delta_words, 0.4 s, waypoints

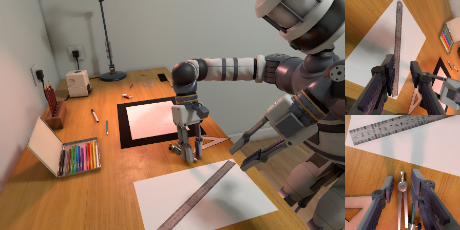R 36 426 626, 7 96 -28, -85 -9 -52, 29. L 134 317 450, -67 73 15, -61 -65 44, 28. Camera 1201, -2 43 90, 100 6 0

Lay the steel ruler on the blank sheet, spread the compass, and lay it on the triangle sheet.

R right 1 down 2 near 1 tipaway 0 close 21
